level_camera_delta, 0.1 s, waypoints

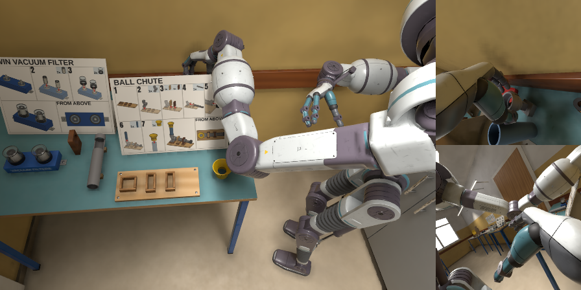R 427 804 689, 14 32 -94, -89 -37 -26, 119, tips 21 -14 152, 30 130 154, 6 130 154. L -41 885 972, -17 97 -17, 75 1 -66, 64, tips 21 -16 153, 30 -100 155, 6 -100 154. Base. Camera 1803, 4 81 58, 100 -5 0

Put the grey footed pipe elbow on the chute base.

R502500498499500499500t500500500i500500500m500500500 L503500498500498499500t500500500i500500500m500499500 B500500500
